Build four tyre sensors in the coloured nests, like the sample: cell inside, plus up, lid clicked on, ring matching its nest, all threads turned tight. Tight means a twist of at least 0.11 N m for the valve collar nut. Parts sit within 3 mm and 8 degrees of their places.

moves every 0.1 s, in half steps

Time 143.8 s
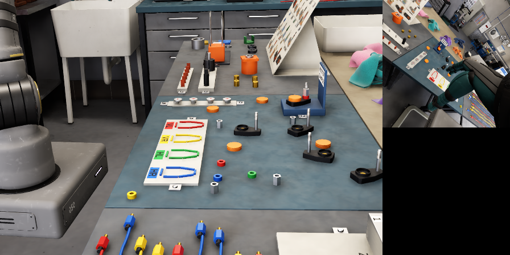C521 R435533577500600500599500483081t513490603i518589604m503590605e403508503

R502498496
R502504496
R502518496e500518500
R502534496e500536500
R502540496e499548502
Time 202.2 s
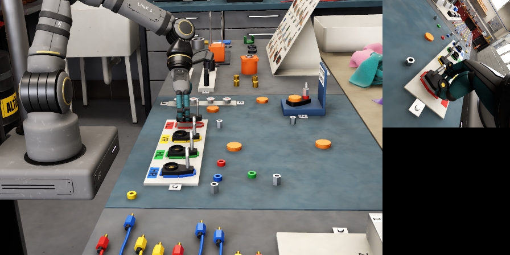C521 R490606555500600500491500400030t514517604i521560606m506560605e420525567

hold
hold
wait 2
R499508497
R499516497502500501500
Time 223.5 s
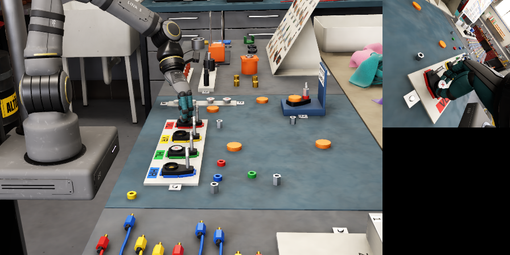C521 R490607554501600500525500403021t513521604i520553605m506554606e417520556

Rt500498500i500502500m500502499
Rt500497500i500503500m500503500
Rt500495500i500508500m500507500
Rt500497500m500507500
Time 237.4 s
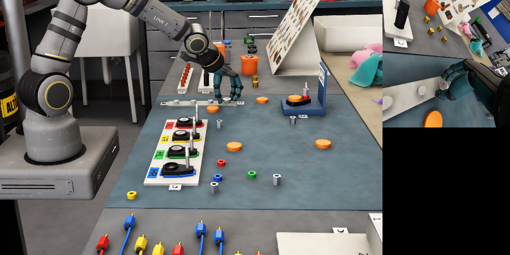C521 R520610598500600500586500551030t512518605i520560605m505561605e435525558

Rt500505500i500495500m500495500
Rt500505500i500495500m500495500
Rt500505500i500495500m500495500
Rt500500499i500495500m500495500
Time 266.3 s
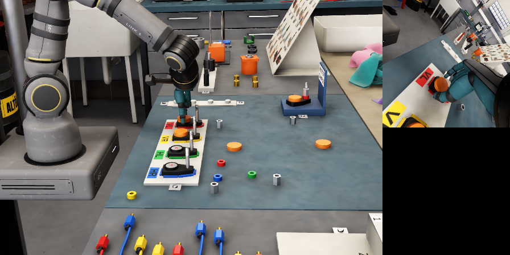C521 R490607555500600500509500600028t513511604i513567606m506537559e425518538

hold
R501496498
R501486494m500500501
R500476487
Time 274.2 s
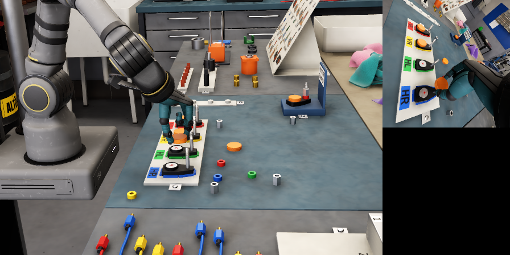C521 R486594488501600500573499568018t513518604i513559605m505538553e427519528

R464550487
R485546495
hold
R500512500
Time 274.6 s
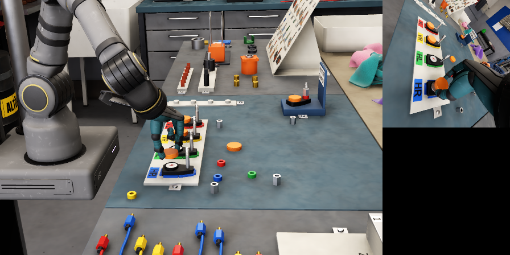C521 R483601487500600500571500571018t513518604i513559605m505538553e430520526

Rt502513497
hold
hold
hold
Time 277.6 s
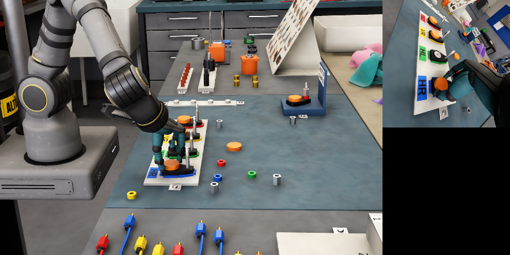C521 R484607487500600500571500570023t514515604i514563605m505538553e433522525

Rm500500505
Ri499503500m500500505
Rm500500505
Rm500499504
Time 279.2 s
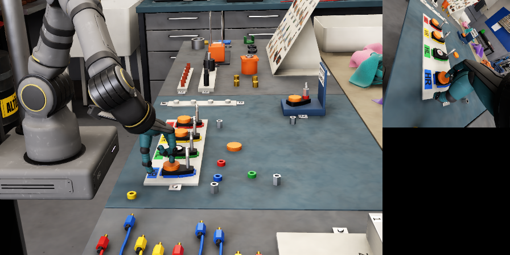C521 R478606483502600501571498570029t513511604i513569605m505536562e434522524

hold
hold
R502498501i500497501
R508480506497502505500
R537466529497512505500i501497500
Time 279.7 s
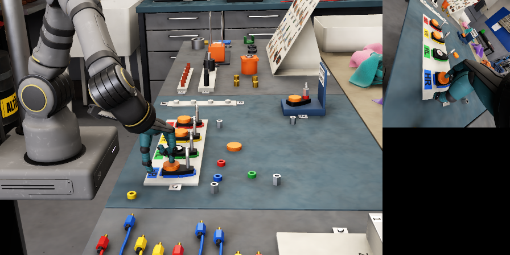C521 R479605483501600501571499570028t513511604i512567606m505536562e433522524

R566460557499520502500i501499500
R593472583499528502500i500501499
R607486596500532500500
R613494602498534499500i500501500
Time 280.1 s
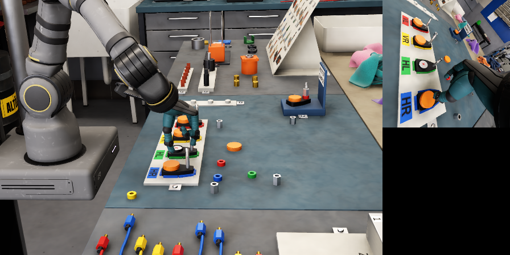C521 R492600495499600500580501560028t513511604i513567605m505536562e428519530

R615498603501534498500
R613498602501534498500
R606500594501532498500
R584510574499526497500
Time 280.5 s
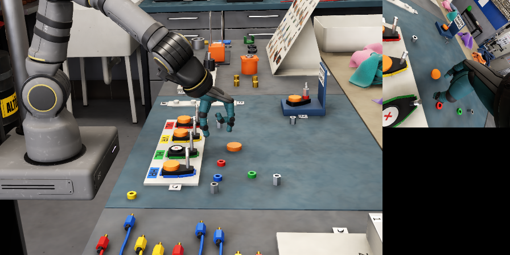C521 R511600512499600500591501542028t513511604i513567606m505536562e429519534

R558518550499518497500
R530516526
R513510511
hold
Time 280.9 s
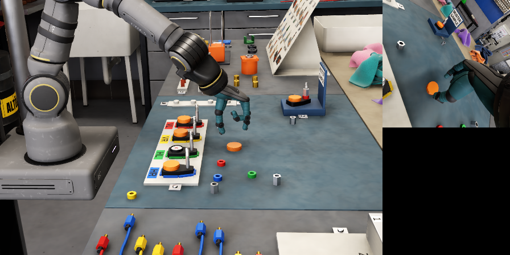C521 R518602518500600500594500535028t513511604i513567606m505536562e432520536

hold
hold
hold
R500522500
R500544500
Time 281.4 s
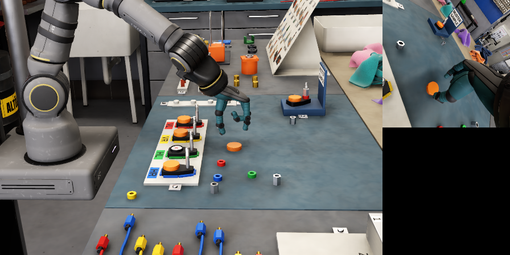C521 R518603519500600500594500535028t513511604i513567606m505536562e432520536

R500556500
R501552498
R499534497
hold
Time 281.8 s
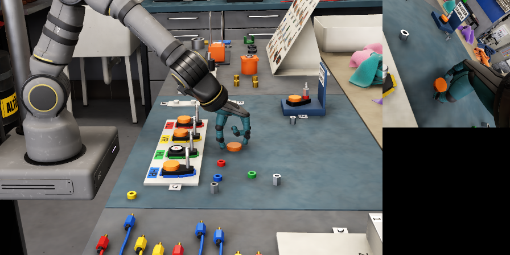C521 R518612518500600500594500535028t513511604i513567606m505536562e436522536

R500504500
hold
hold
Rt500505500i500495500
hold
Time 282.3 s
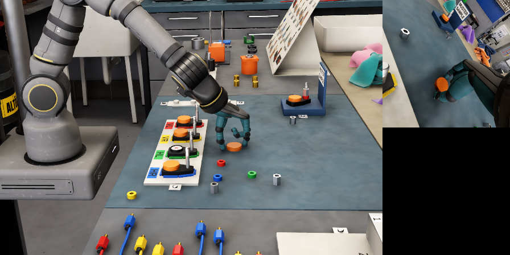C521 R518612519500600500594500535025t513513604i513565606m505536562e437522536

Ri500495500
Rt500504500i500494500
Rt500504500i500494500
Ri500494500
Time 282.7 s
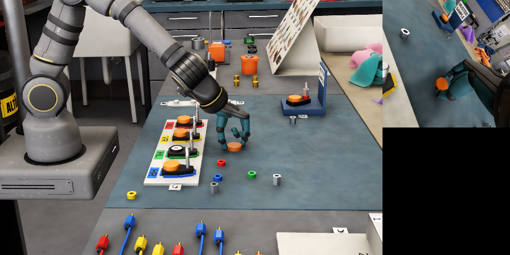C521 R518612519500600500594500535019t513517605i513561606m505536562e437522536

Rt499501500i500497499
Rt500506499i501492498m500500499
Rt500511498i501488497m500500497
Rt501513497
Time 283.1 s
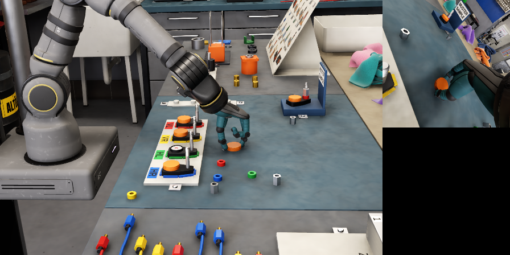C521 R518612519500600500594500535018t513517604i513558605m505536561e437522536

R501488498t501513497i501488497m500500497
R501468498t501513497m500500497
R496432498500498500500
R492396498500494500500m500500497
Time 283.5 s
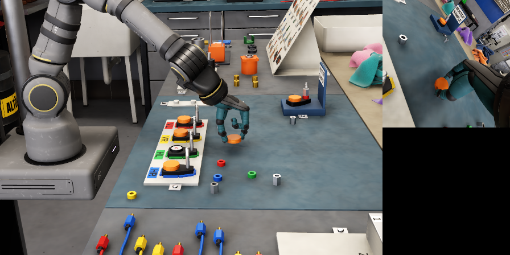C521 R518605518500600500593500536017t513518604i512559605m505536557e434521536

R461392490500474500500
R415424474499442502500
R375462464501416503500m500500498
R354486458501402503500
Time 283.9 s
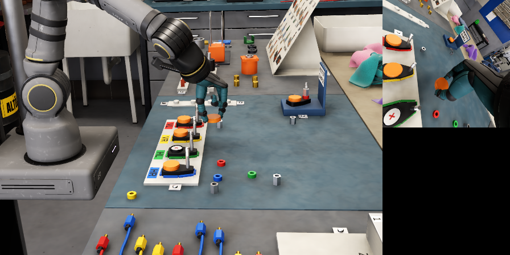C521 R504593514500600499576500565017t513518604i512559605m505536555e424518534

R366504464502408501500
R396520472502428501500m500501499
R433538483502452501500
R467550491
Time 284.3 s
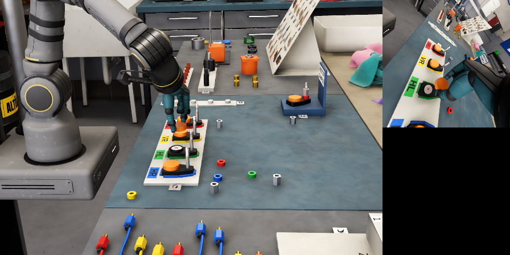C521 R487596510501600500545500589018t513518604i512559605m505537553e423518531

R487546496501490503500
R496530498
R500512500
hold
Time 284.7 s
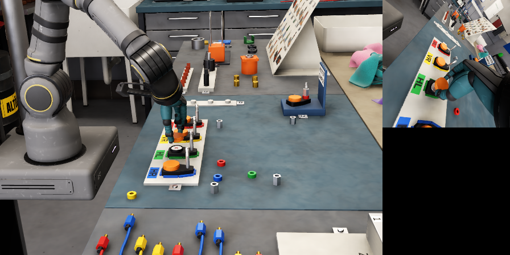C521 R486601510500600500543500590018t513518604i512559605m505537553e426519531

hold
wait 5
R500514500
R502528501
R502536501e525508503
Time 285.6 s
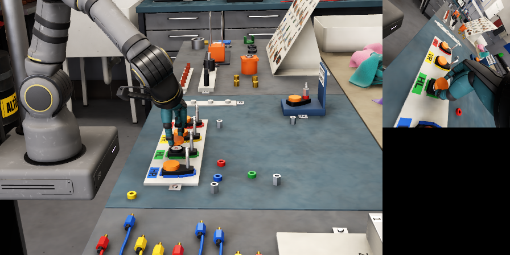C521 R486604510500600500543500590018t513518604i512559605m505537553e427519531

R500532500t499512497m500500499
R500520500
hold
hold
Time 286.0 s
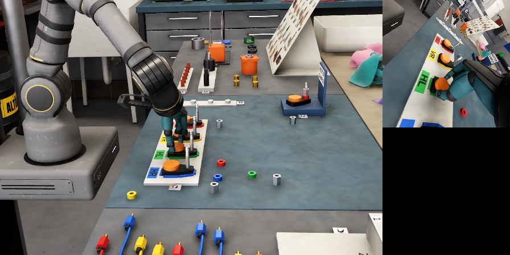C521 R486608510500600500543500590018t512518604i512558605m505537553e430520531

hold
Rt501509498i502491498
Rt501503500i501497500
Rt500499500i500501500
Rt500499500i499501500
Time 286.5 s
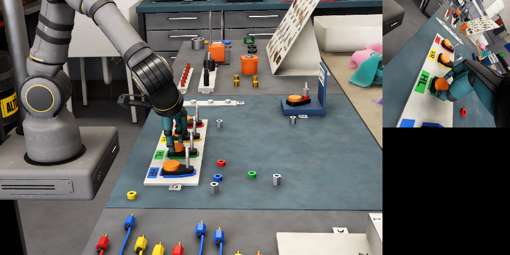C521 R486608510500600500543500590019t512517604i513560606m505537553e430520531

Rt500498500i500502500
Rt500498500i500502500
Rt500495500i500507500m500500502
Rm500500505
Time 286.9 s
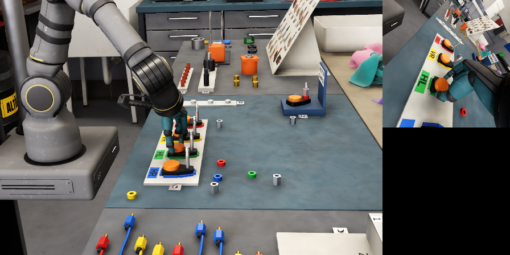C521 R486608510500600500543500590024t512514604i512563606m505537553e430520531

Rt501497500
Rm500500505
Rm500500505
hold
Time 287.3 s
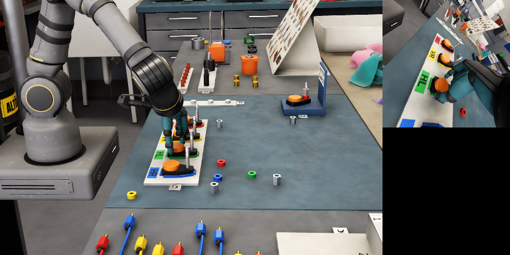C521 R486608510500600500543500590029t512511604i512567605m505537559e430520531

R501496498m500499503
R500484496
R496474489m500500501
R487478472
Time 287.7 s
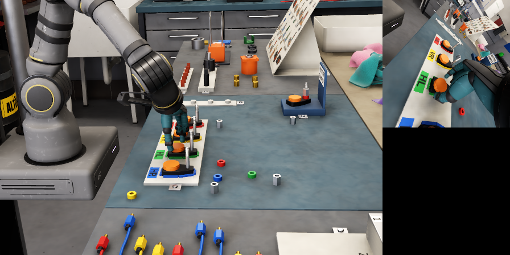C521 R485605509500600500543500590028t512511604i512567605m505536562e429520531

R481488457
R483504463
R491514478
R497522492
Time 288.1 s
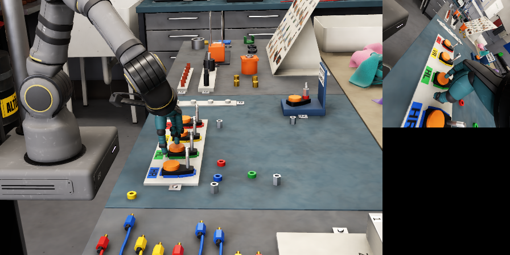C521 R483605504500600500543500590029t512511604i512567605m505537562e430520530

R500522496
Ri501499500
hold
R503518499
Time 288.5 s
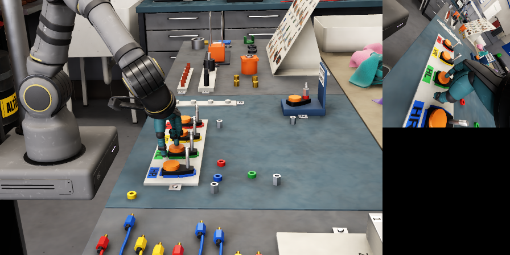C521 R483606503501600502543498590029t512511604i512569605m505537562e431520529

hold
Ri501498501
Ri501498501
R501506498t500505501i500494501
R503488499t500505500
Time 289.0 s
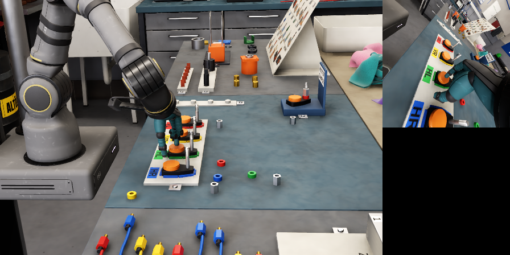C521 R483606503501600502543498590027t513513605i512568605m505537562e431521529

R515458496495510502500i500495500
R537424492497530501500t500504500i500495500
R570418485497556501500t500501500
R602442478500584500500t500503500i500495500m500500499
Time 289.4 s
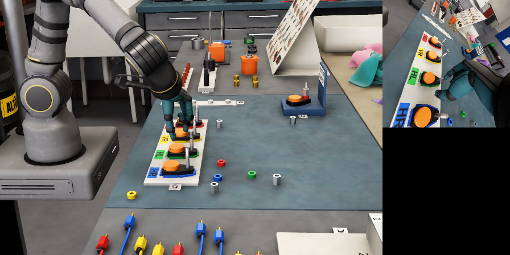C521 R490595501500600500560500580020t513517604i512562606m505537562e426519530

R619484476500596500500t500501500i500497500m500499500
R614522476501594498500t500503500i500496499m500499500
R589550481501572498500t500507499i501492498m500500499
R554560489499544497500t500501500i501500500m500501500
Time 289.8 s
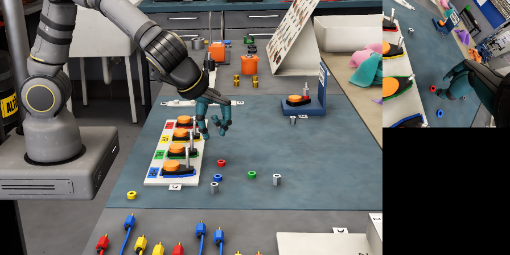C521 R508598498499600501591500541012t513521604i513556604m505536562e431520532

R525552494498522499500i500502500
R508532497i499504501m500500501
R501514498
hold
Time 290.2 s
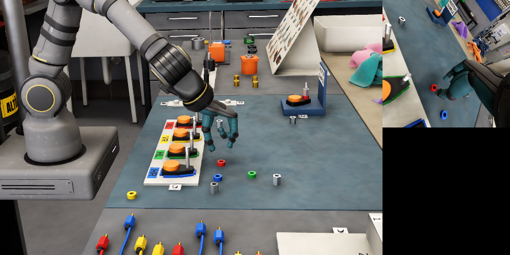C521 R510603497500600500594500535016t513519604i512560605m505537562e434521532

hold
hold
R500520500
R500540500e523510502
R500550500
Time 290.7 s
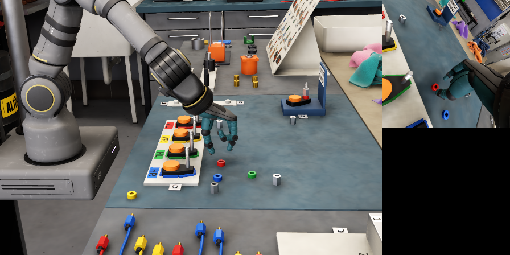C521 R509606497500600500594500535016t513519604i512560605m505536562e436522532

R502544501
R500528500
R501514498
hold
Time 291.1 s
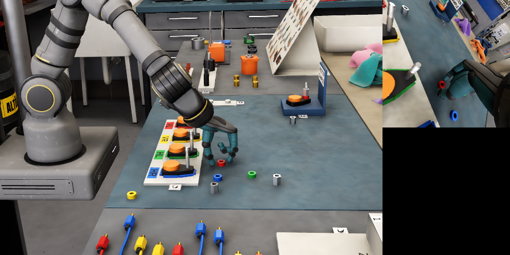C521 R510612498500600500594500535016t513519604i512560605m505536562e439524532

hold
hold
Rt500505500i500494500
hold
Rt500505500i500494500
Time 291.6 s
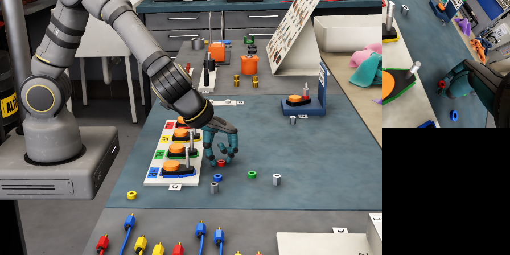C521 R510612497500600500594500535010t513523604i512555606m505536562e439524532

Rt500504500i501494500
Rt500504500i501494500
Rt500504500i501493500
Rt500501500i500496499
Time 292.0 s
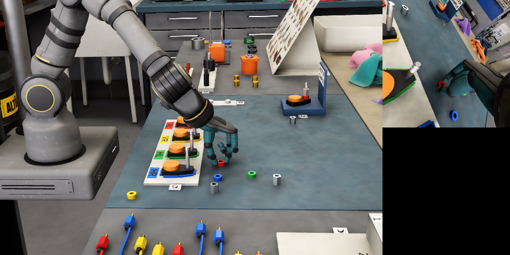C521 R510612497500600500594500535006t513526605i513552607m505536562e439524532

Rt501505498i501493497m500500499
R500502500t501510497i502490496m500500497
hold
R500488500t501511497m500500497
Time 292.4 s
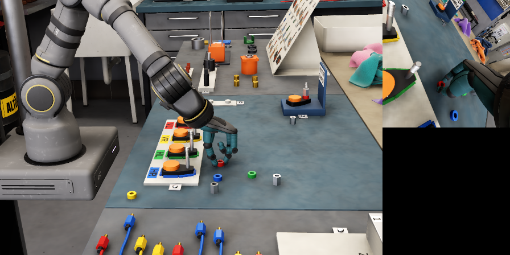C521 R510612498500600500594500535005t513526604i514550605m505537560e439524532

R500468500m500500497
R499436506501498498500
R498400517501492498500
R491392547500478500500t501510497m500500497
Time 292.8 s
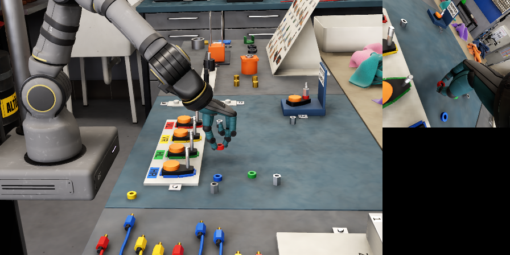C521 R509600499501600500593499538005t513526604i514550605m506537557e434521532

R483408585499458502500
R474442621501442503500
R471472642502430501500m500500498
R468490651502426501500
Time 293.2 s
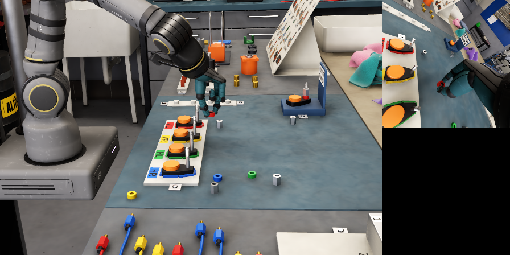C521 R505590519500600500575500566005t513526604i514550605m506537554e423518534

R469498654500424500500
R469500654500426500500m500501499
R469500650502428501500
R474510625502438501500
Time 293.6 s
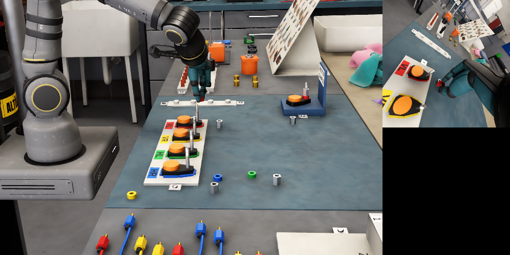C521 R500590545501600499541500591005t513526604i514550605m506538553e420517535

R482524587502456501500
R491530547502476501500
hold
R499508506
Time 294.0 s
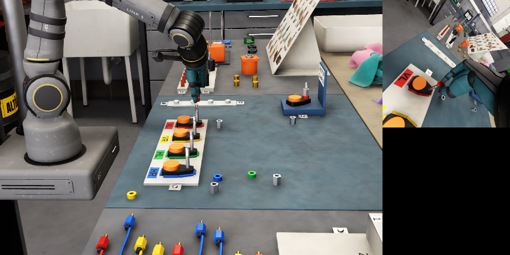C521 R498594554500600500527500596005t513526604i514550605m506538553e422518537

hold
hold
R501500498
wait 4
R503506499
R503512499
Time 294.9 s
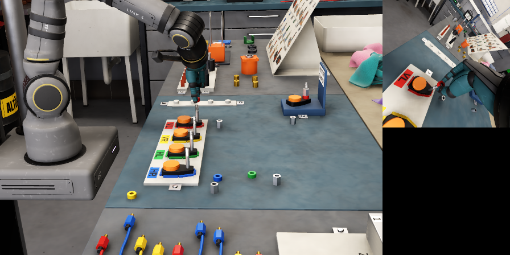C521 R498595554500600500527500596005t513526604i514550605m506538553e423518537

R503518499
R501518498t502510497
hold
hold
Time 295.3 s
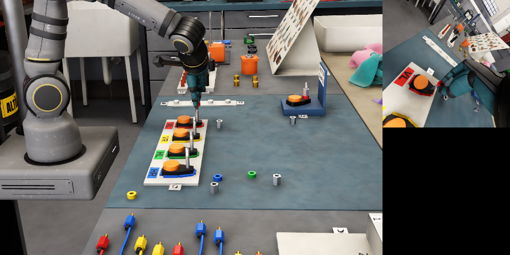C521 R498597554500600500527500596005t513526604i514550605m506538553e424518538

hold
R500500500
hold
hold
R501512498
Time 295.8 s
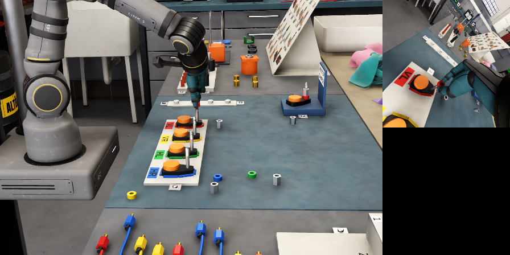C521 R498598554500600500527500596005t514526604i514550605m506538553e424518538

R501526498
R501540498
R501544498
R500540500
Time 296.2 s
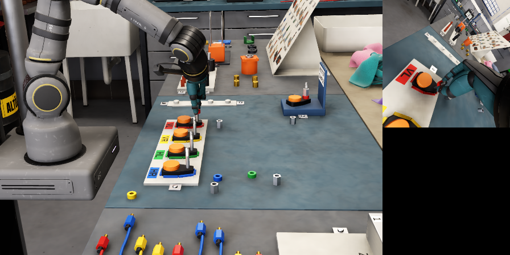C521 R498603554500600500527500596005t514526604i514550605m506538553e427519538

R501532498
R500520500
hold
hold
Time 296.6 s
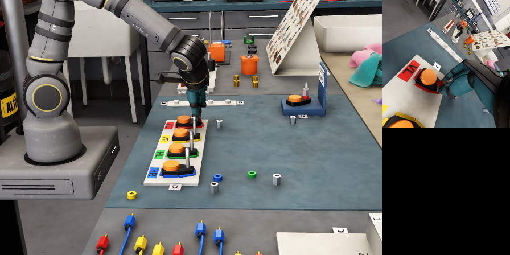C521 R498608554500600500527500596005t514526604i514550605m506538553e429519539

hold
Rt501507498i501493498
Rt500502499i500498499
Rt500499500i500501500
R501498498t500499500i500501500
Rt500498500i500502500
Rt500498500i500502500
Rt500494500i500507500m500500502
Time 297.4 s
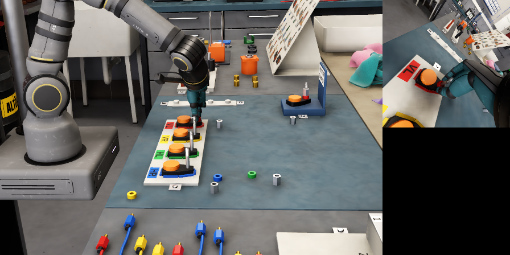C521 R498607554500600500527500596009t513524604i514553605m506538553e429519539

Rt500495500
R500500500i499505500m500499507
Rt499499500
Rm499500509
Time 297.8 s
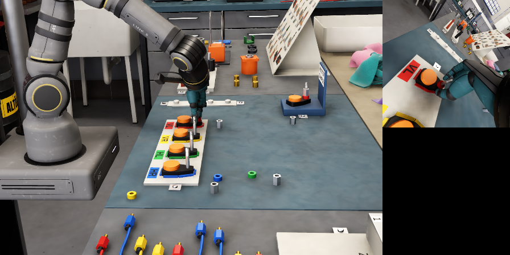C521 R498607554500600500527500596016t513519604i513559606m506537558e429519539

Rm499500507
Rm499501507
R501498498m500500503
R501494498m500500499
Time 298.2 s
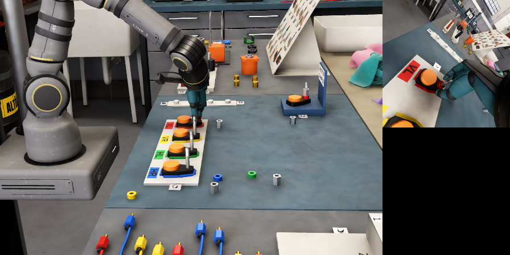C521 R498607554500600500527500596017t513519604i513560606m505537566e429519539

R501476498m500500497
R501454494
R500428473500506500500m500500498
R500414445500514500500
